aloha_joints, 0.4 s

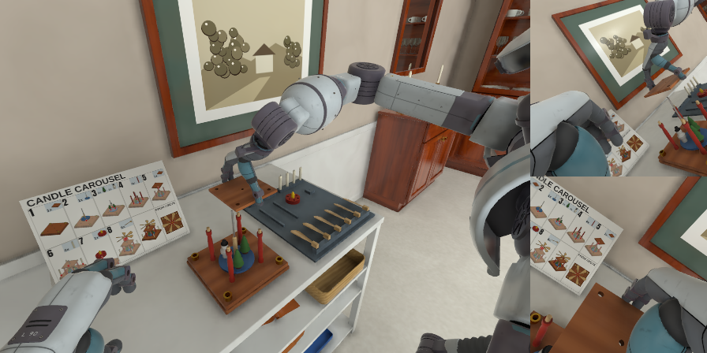R joints 127 10 -96 101 61 -92 102, 698 183 271, 3 -1 -100, 98 -18 3, 119, tips 22 -25 146, 30 139 149, 6 139 151. L joints 28 50 43 99 104 -89 -46, 559 600 296, 37 -35 -86, -61 60 -51, 62, tips 22 -17 153, 30 -99 154, 6 -99 154. Torso joints 448. Camera 224 640 664, 56 -68 -47, -77 -63 -2
[0.497, 0.881, 0.747, 1.724, 1.813, -1.546, -0.802, 0.52, 0.022, -0.017, 0.153, 0.030, -0.099, 0.154, 0.006, -0.099, 0.154, 2.214, 0.166, -1.679, 1.759, 1.073, -1.600, 1.783, 1.00, 0.022, -0.025, 0.146, 0.030, 0.139, 0.149, 0.006, 0.139, 0.151, 0.448]

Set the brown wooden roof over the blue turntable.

[0.498, 0.881, 0.748, 1.726, 1.814, -1.544, -0.799, 0.52, 0.022, -0.017, 0.153, 0.030, -0.100, 0.155, 0.006, -0.099, 0.155, 2.203, 0.051, -1.685, 1.677, 1.072, -1.607, 1.816, 1.00, 0.021, -0.015, 0.148, 0.030, 0.128, 0.153, 0.006, 0.132, 0.152, 0.447]
